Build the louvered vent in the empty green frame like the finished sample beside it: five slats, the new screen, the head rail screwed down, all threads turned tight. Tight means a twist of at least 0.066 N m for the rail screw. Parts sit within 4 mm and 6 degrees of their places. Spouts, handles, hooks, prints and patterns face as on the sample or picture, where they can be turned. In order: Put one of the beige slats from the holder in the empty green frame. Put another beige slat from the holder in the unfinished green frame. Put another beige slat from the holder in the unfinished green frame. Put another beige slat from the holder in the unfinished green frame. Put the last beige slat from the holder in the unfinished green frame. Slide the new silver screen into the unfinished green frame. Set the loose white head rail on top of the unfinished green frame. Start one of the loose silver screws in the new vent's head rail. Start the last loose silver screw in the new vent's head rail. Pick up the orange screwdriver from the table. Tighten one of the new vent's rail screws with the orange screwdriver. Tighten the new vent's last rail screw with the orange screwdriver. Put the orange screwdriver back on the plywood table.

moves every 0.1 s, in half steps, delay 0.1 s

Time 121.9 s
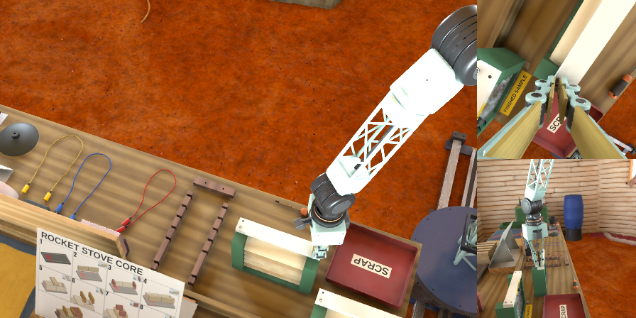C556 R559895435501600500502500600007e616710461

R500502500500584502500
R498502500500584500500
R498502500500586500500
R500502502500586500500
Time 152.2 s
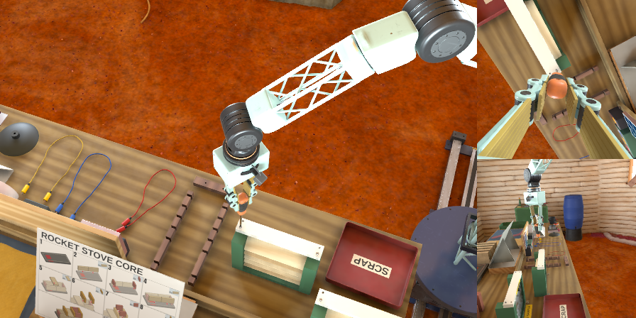C556 R503856456500600500416500446029e604717482

R500512500500504500500
R500512500500532500500
R500506500500564500500
R500506500500582500500
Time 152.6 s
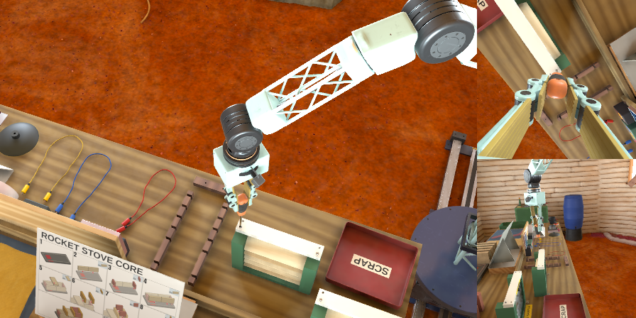C556 R503857456500600500408500460029e603717482

R498506502500584500500
R498506502500584500500
R498506502500584500500
R498506500500584500500
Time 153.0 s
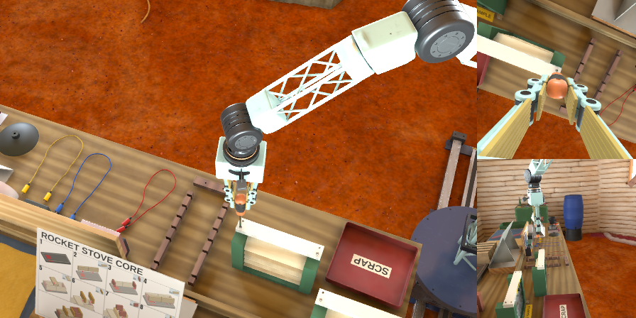C556 R502857456500600500402500520029e603717482

R500506500502584500500
R500506502502584500500
R500506502500584500500
R500506502500584500500
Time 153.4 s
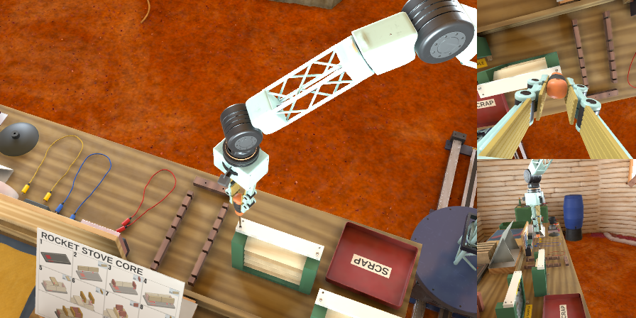C556 R502857456499600500431500572029e603717482

R500506500500584498500
R500506500502584498500
R502506500502584500500
R502506500500584500500
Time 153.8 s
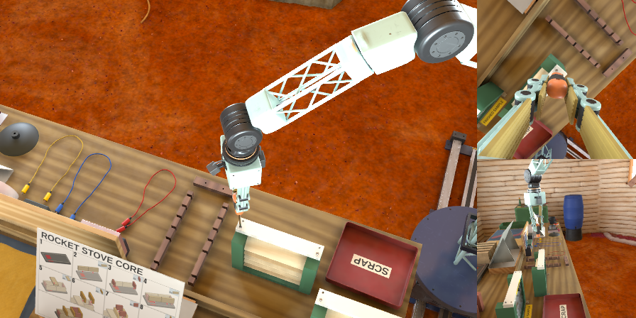C556 R502857456499600500485500599029e603717482

R500506502500582498500
R500506502500584498500
R500506500500584498500
R502506500500584500500
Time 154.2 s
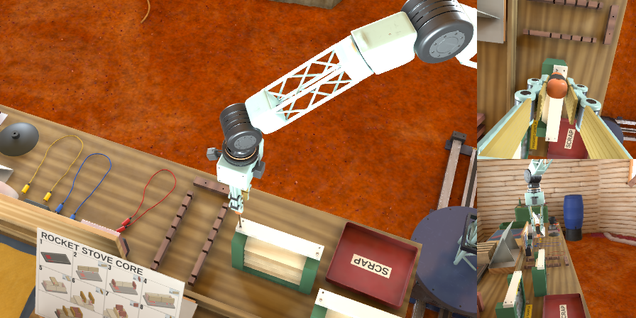C556 R502857456500600500545500589029e603717482

R500506500500584498500
R500506500498584498500
R502506500498584500500
R502506500500584500500
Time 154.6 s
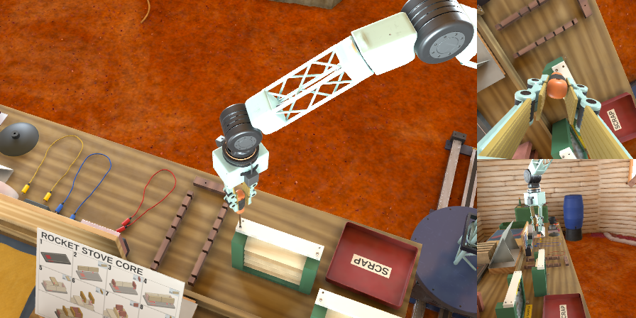C556 R502857457500600500588500548029e603718482

R500506500500584498500
R500506500498584498500
R500506500498584500500
R502506500498584500500
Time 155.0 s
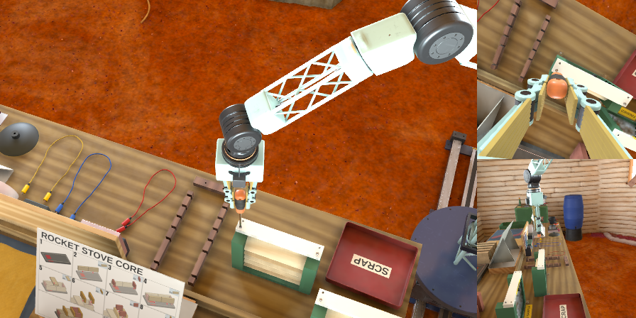C556 R502857457500600501599500488029e603718482

R500506498500584500500
R500506500498584500500
R500506500498584500500
R500506500498582500500
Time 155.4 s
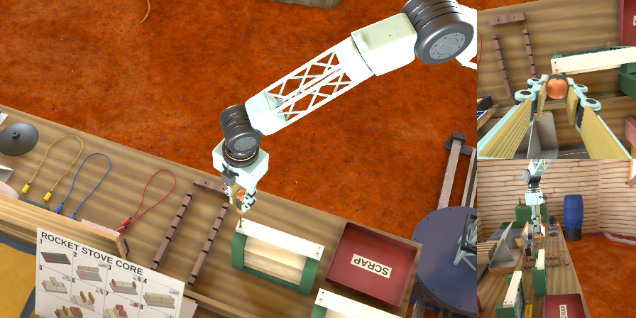C556 R502857456500600501575501434029e603718482

R500506498498556500500
hold
hold
R498506500498502500500
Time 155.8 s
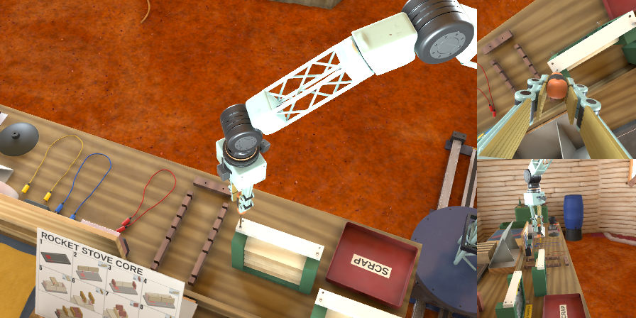C556 R502858456500600501550501413029e603718482

hold
hold
R502498500
R502490498500494502500
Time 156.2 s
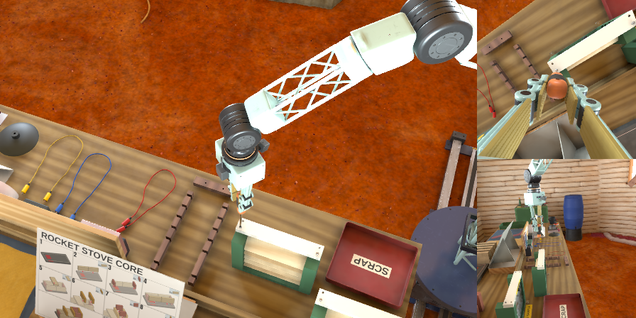C556 R502858457500600500549500413029e603718482

R500490498500466500500
R500492498500436498500
R500500502500420498500
R502500500500418500500
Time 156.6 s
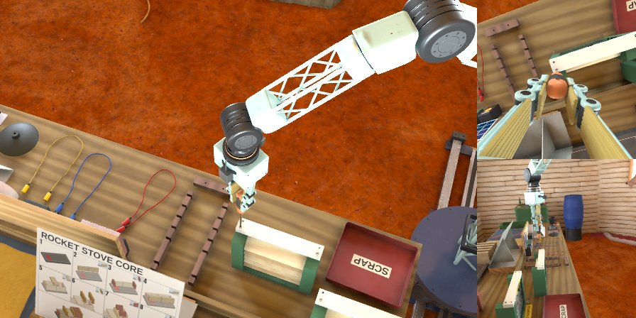C556 R502856456500600501574500433029e604717482

R502498500498418500500
R500500500500418500500
R498500500500418498500
R500500500500418500500
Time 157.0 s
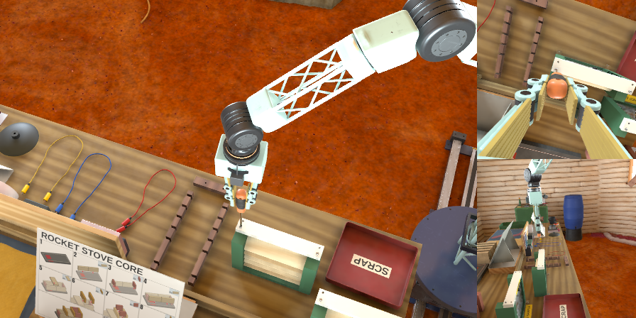C556 R503856456500600500599500487029e604716482

R500500500500418500500
R502498500500418500500
R500498500500418500500
R500500500500418500500
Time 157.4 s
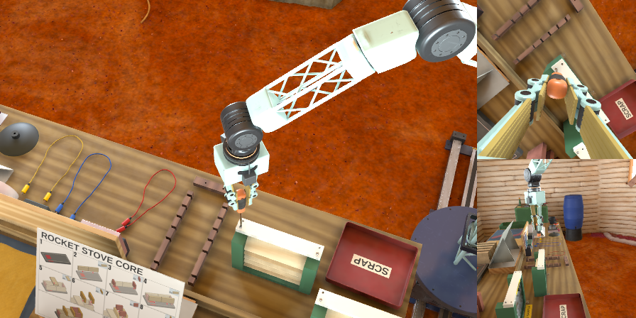C556 R503856456500600500589500546029e604717482

R500500500500418500500
R500500500500418500500
R500500500500418500500
R500500500500418500500
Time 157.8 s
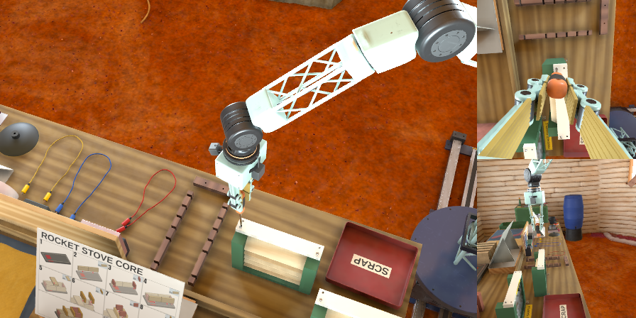C556 R503856456500600500547500588029e604717482

R500500500500418500500
R500500500500418500500
R500498500500416500500
R500498500500416500500
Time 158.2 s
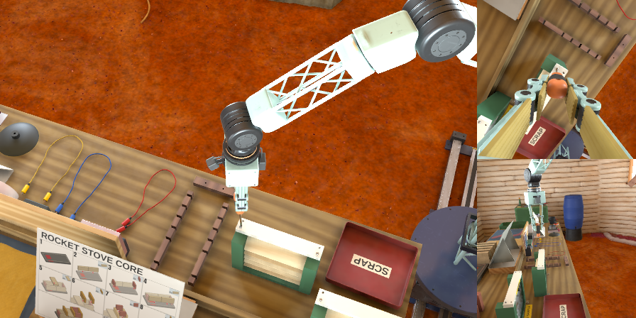C556 R503856456500600500488500599029e604717482

R500500500500418500500
R500500500500418500500
R500500500500418500500
R500500500500418500500
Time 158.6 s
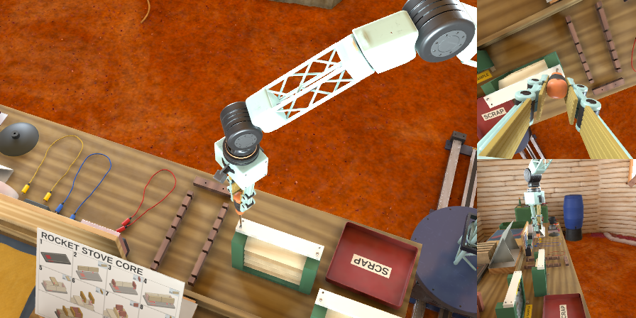C556 R503856456500600500433500574029e604717482

R500500500500418500500
R500500500500418500500
R500498500500418500500
R500500500500418500500
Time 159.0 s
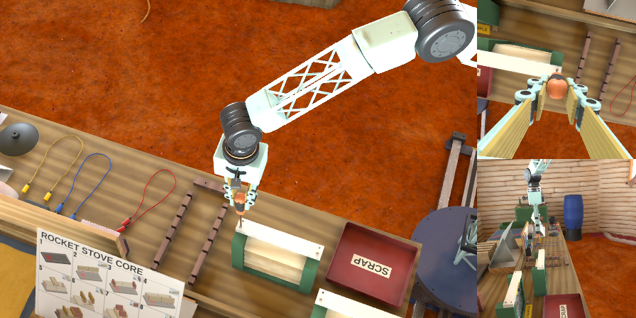C556 R503856456500600500403500522029e604717482

R500500500500418500500
R500500500500418500500
R500498500500420500500
R500498500500444500500
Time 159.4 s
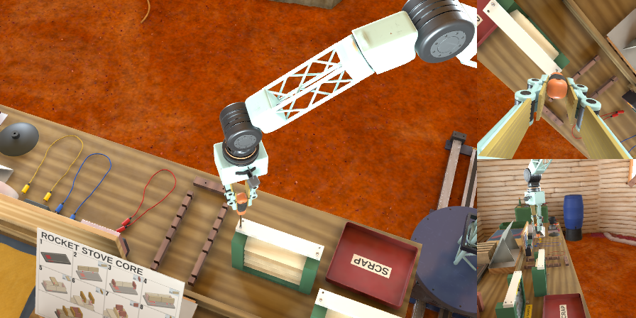C556 R502856456500600500405500470029e604717482

hold
R500500500500496500500
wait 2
R500502502
R500504502
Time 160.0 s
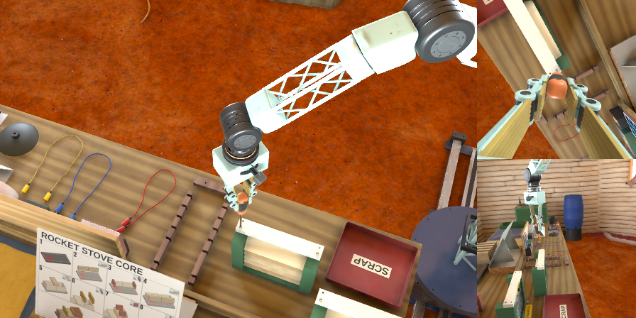C556 R502856456500600500415500447029e604717482

R500508500500498500500
R500512500500500500500
R500510500500528500500
R500508500500560500500
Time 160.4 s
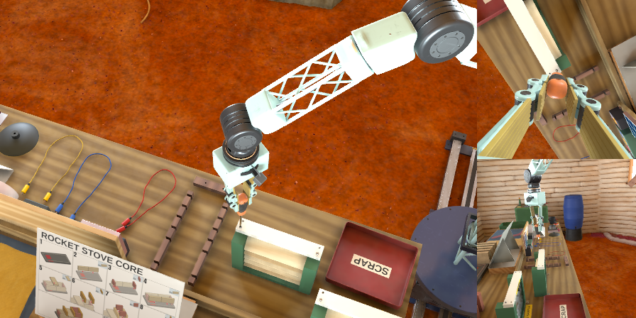C556 R502858456500600500415500447029e603717482

R498508500500578500500
R498508500500584500500
R498508500500584500500
R498508500500584500500
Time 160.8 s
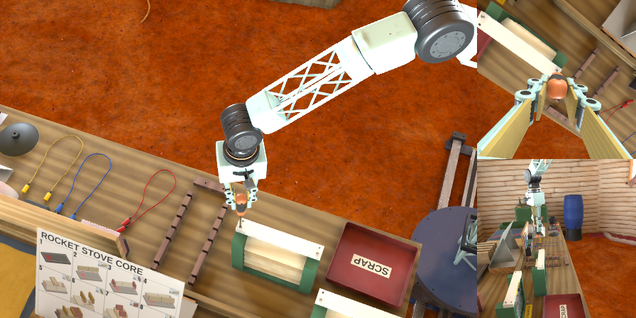C556 R502858456500600500401500487029e603718482

R500508500500584500500
R500508500500584500500
R500508500500584500500
R500508500502584500500
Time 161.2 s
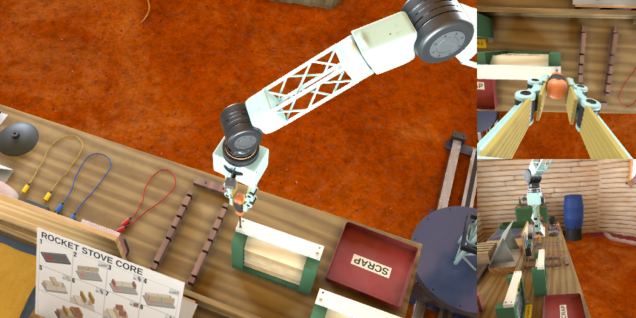C556 R502858456500600500415500553029e603717482

R500508500502584500500
R500508500500582500500
R500508502500584500500
R498508502500584498500
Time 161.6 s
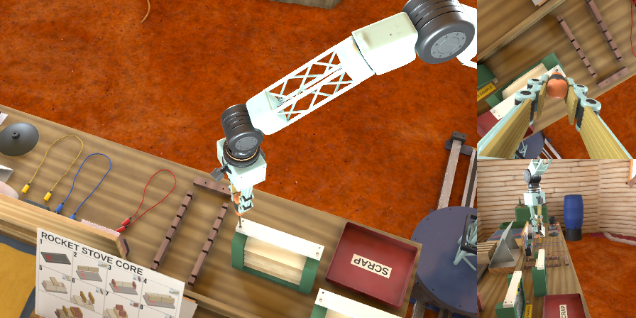C556 R502858456499600500460499592029e604717482

R500508500500584498500
R500508500500584500500
R502508500500584500500
R500508500500584500500
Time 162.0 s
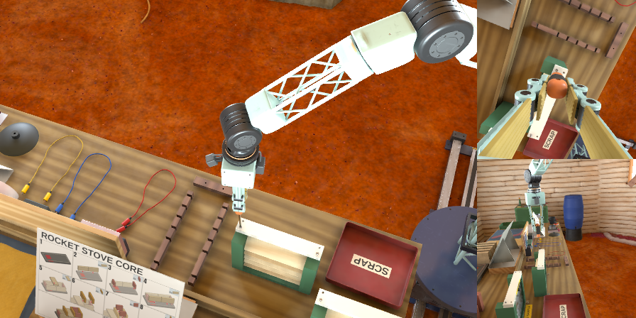C556 R502858456500600500520500598029e603718482

R500508500500584498500
R500508500500584498500
R500508500500584500500
R500508500500584500500
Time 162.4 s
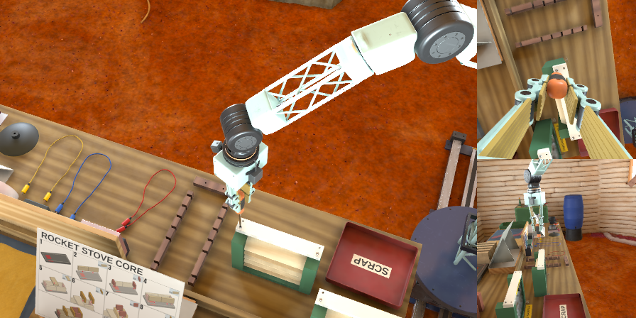C556 R502858456500600500573500569029e603718482

R500508500500582500500
R500508500498582500500
R500508500498584500500
R500508500498584500500
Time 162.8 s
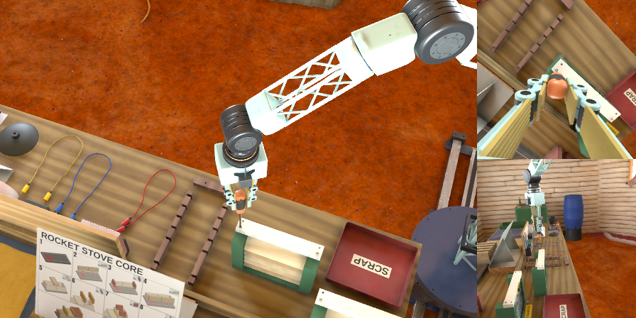C556 R502858456500600501597500523029e603718482

R500508500500584500500
R500508500500584500500
R500508500498584500500
R500508500498584500500
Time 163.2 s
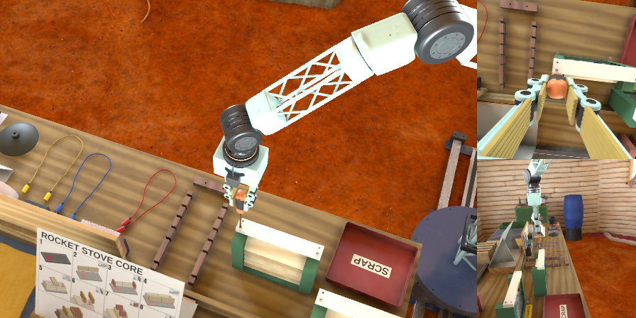C556 R502858456500600501590501456029e603718482

R500508500498584500500
R500508498500562500500
R500508498500530500500
hold
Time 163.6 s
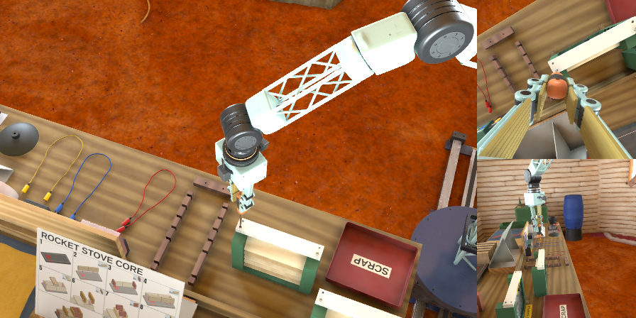C556 R502858457500600501553501415029e603718482

R500508500
hold
R500508500498496500500
R500506500498490500500
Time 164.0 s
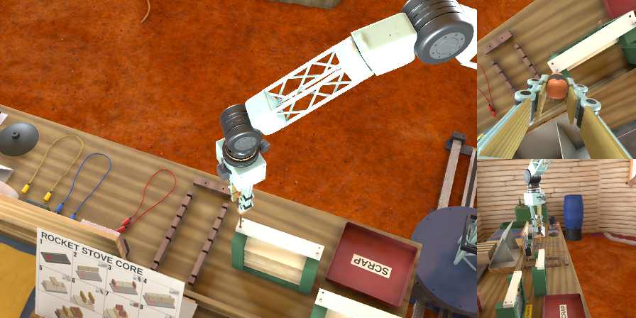C556 R502858456500600501550501413029e603718482

R500502500498490500500
R498494498500494500500
R500490498500476500504
R500492498500444500500
